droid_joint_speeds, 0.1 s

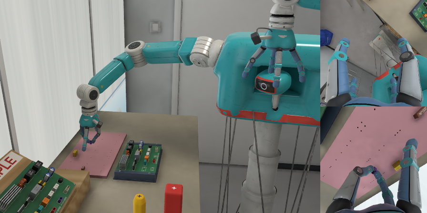R joints -45 76 18 84 -94 64 -124, 138 -721 913, 0 -1 -100, 14 -99 1, 4, tips 0 -8 124, 87 0 116, 0 10 124, -90 0 113. L joints 118 22 -69 81 -63 98 -2, 349 -56 1304, 0 0 -100, 0 -100 0, 126, tips 0 73 123, 73 0 123, 0 -73 123, -73 0 123. Torso joints 571. Base. Camera 1194 -164 1512, -91 -22 -35, -24 97 2

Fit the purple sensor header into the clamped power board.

[-0.51, -0.24, 0.45, 1.22, -0.49, 0.15, 0.95, 1.00, 0.000, 0.000, 0.000, 0.000, 0.000, 0.000, 0.000, 0.000, 0.000, 0.000, 0.000, 0.000, 0.01, 0.00, 0.01, 0.00, 0.01, 0.01, 0.01, 0.00, 0.000, 0.000, 0.000, 0.000, 0.000, 0.000, 0.000, 0.000, 0.000, 0.000, 0.000, 0.000, -0.004, 0.000, 0.000, 0.00]
